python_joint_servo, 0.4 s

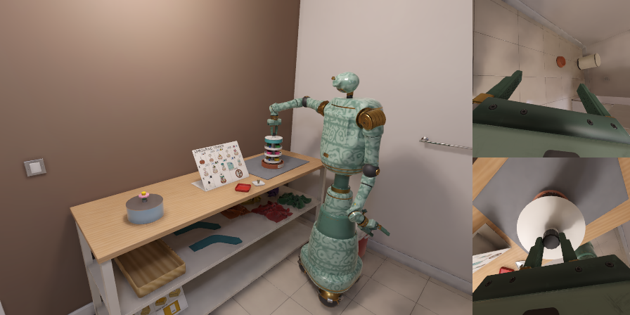R joints 38 97 -45 104 123 -96 -61, 318 -542 1158, -1 -1 -100, -99 -16 1, 31. L joints -14 -5 20 45 -4 -91 53, -77 326 689, -75 26 -60, -18 80 57, 110. Torso joints 507. Base. Camera 1065 1473 1621, -19 -93 -30, -98 20 0
right.servo_j([0.657, 1.698, -0.791, 1.810, 2.140, -1.684, -1.067])
right.gripper.move(0.031)
left.servo_j([-0.239, -0.079, 0.346, 0.785, -0.064, -1.593, 0.933])
left.gripper.move(0.110)
torso.move(0.507)
base.move(0.000, 0.000, 0.000)

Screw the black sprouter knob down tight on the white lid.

right.servo_j([0.617, 1.707, -0.763, 1.817, 2.136, -1.656, -0.083])
right.gripper.move(0.025)
left.servo_j([-0.238, -0.077, 0.346, 0.781, -0.064, -1.591, 0.932])
